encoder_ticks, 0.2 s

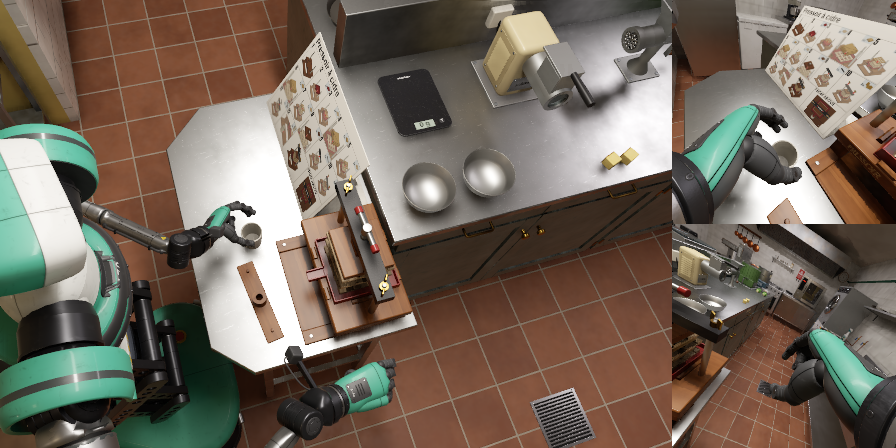R joints 39 83 -45 121 -141 34 -119, 519 -287 305, 41 20 -89, 91 0 42, 28, tips 15 17 124, 15 77 126, 7 43 74, -10 40 66, -21 39 60. L joints -16 23 -37 122 -48 -81 139, 372 170 90, 71 -15 -68, -22 -98 -1, 68, tips 15 -6 124, 24 -88 126, 6 -88 125, -10 -41 66, -22 -40 60. Torso joints 418. Base. Camera 287 -432 1424, 20 37 -90, 95 -30 9
2490,2995,1530,3424,446,2434,697,28,15,17,124,15,77,126,7,43,74,-10,40,66,-21,39,60,1862,2315,1630,3441,1500,1126,3625,68,15,-6,124,24,-88,126,6,-88,125,-10,-41,66,-22,-40,60,418,0,0,2048

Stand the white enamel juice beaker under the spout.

2490,2995,1530,3424,446,2434,697,28,15,18,124,15,77,126,7,43,74,-10,40,66,-21,39,60,1863,2309,1632,3434,1502,1122,3628,68,15,-6,124,24,-88,126,6,-89,125,-10,-41,66,-21,-40,60,418,0,0,2048
